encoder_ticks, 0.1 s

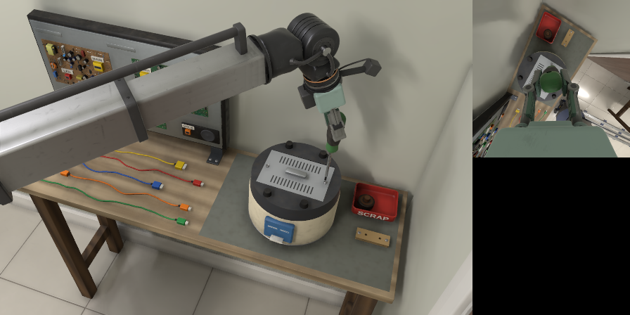R joints 43 95 194 194 -5 -77 14, 709 -638 323, 18 -28 -94, -84 -54 0, 32. Torso joints 707. Base. Camera -15 -709 986, 63 25 -73, 37 -93 0
2536,3134,194,194,1993,1172,2213,32,707,0,0,2048

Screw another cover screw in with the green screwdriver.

2573,3135,197,197,2138,1159,1763,0,707,0,0,2048
